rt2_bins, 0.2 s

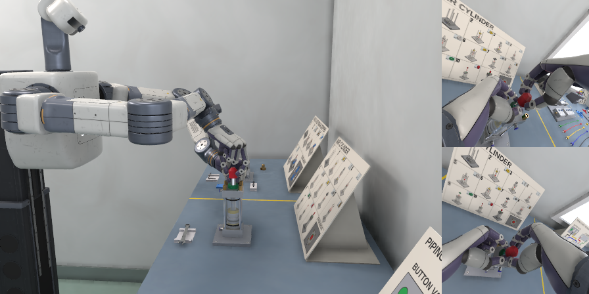R 560 3 210, 0 0 -100, 96 -29 0, 22, tips 15 28 124, 24 64 126, 6 65 126, -10 43 56, -22 42 51. L 561 13 179, -1 -95 -30, -100 0 0, 2, tips 17 -35 124, 17 -59 125, 7 -45 62, -10 -43 56, -22 -42 51. Base. Camera 644 -1139 517, -10 97 -20, 99 10 -1

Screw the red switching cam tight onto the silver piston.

0 128 128 128 128 128 128 159 128 124 128 128 134 128 128 133 127 128 127 131 128 127 130 128 128 128 128 128 128 255 128 128 128 128 128 128 128 128 128 128 128 128 128 128 128 128 128 128
